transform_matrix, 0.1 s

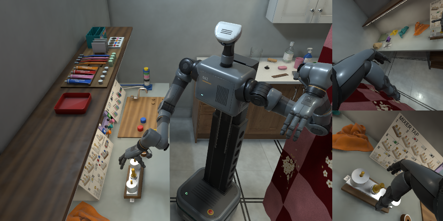R 614 -144 137, 1 1 -100, 68 -74 0, 96, tips 17 -13 122, 29 105 123, 6 107 124, -13 40 66. L 266 441 545, 0 0 -100, -100 0 0, 96, tips 17 13 122, 29 -106 123, 6 -107 125, -18 -107 121. Base. Camera 1124 594 1158, -58 -56 -60, -69 72 0
right matrix: 0.735 0.678 0.005 0.614 0.678 -0.735 0.006 -0.144 0.008 -0.001 -1.000 0.137; gripper: 0.096; thumb: 0.017 -0.013 0.122; index: 0.029 0.105 0.123; middle: 0.006 0.107 0.124; ring: -0.013 0.040 0.066
left matrix: 0.001 -1.000 0.000 0.266 -1.000 -0.001 -0.003 0.441 0.003 0.000 -1.000 0.545; gripper: 0.096; thumb: 0.017 0.013 0.122; index: 0.029 -0.106 0.123; middle: 0.006 -0.107 0.125; ring: -0.018 -0.107 0.121
base: 0.000 0.000 0.000

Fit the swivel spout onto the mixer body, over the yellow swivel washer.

right matrix: 0.733 0.681 0.005 0.611 0.681 -0.733 0.006 -0.152 0.008 -0.001 -1.000 0.144; gripper: 0.082; thumb: 0.017 -0.003 0.123; index: 0.028 0.091 0.125; middle: 0.006 0.095 0.124
